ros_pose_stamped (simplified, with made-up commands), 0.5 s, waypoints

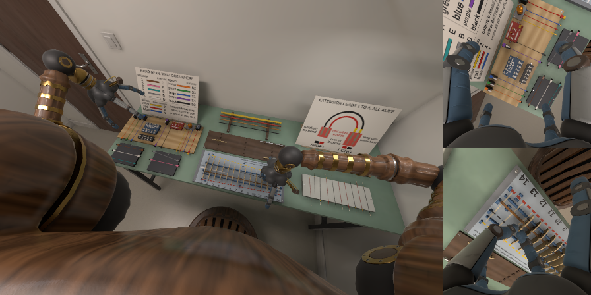R 396 -165 865, 0 0 -100, -3 100 0, 0, tips 0 -9 179, 133 0 168, 0 10 179, -132 0 168. L 520 633 1063, 21 -27 -94, -37 -91 18, 195, tips 0 110 179, 110 0 179, 0 -110 179, -110 0 179. Base. Camera 99 19 1635, 48 13 -87, 25 -97 0
right_pose: {position: {x: 0.3957, y: -0.1647, z: 0.8653}, orientation: {x: 0.013, y: -1.000, z: 0.002, w: 0.001}}
right_gripper: {position: 0.0000}
right_thumb: {thumb_x: 0.0000, thumb_y: -0.0086, thumb_z: 0.1792}
right_index: {index_x: 0.1326, index_y: 0.0000, index_z: 0.1677}
right_middle: {middle_x: -0.0002, middle_y: 0.0102, middle_z: 0.1793}
right_ring: {ring_x: -0.1322, ring_y: 0.0000, ring_z: 0.1681}
left_pose: {position: {x: 0.5196, y: 0.6328, z: 1.0628}, orientation: {x: 0.969, y: -0.174, z: 0.128, w: 0.117}}
left_gripper: {position: 0.1954}
left_thumb: {thumb_x: 0.0000, thumb_y: 0.1098, thumb_z: 0.1788}
left_index: {index_x: 0.1097, index_y: 0.0000, index_z: 0.1788}
left_middle: {middle_x: 0.0000, middle_y: -0.1098, middle_z: 0.1788}
left_ring: {ring_x: -0.1098, ring_y: 0.0001, ring_z: 0.1788}
base: {forward: 0.0000, left: 0.0000, turn_left: 0.000}

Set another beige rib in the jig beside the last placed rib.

right_pose: {position: {x: 0.3964, y: -0.1653, z: 0.8516}, orientation: {x: 0.012, y: -1.000, z: 0.002, w: 0.000}}
right_thumb: {thumb_x: 0.0000, thumb_y: -0.0046, thumb_z: 0.1771}
right_index: {index_x: 0.1330, index_y: 0.0000, index_z: 0.1673}
right_middle: {middle_x: -0.0002, middle_y: 0.0043, middle_z: 0.1759}
right_ring: {ring_x: -0.1329, ring_y: 0.0000, ring_z: 0.1676}
left_pose: {position: {x: 0.5199, y: 0.6330, z: 1.0626}, orientation: {x: 0.969, y: -0.174, z: 0.128, w: 0.117}}
base: {forward: 0.0001, left: 0.0001, turn_left: 0.000}
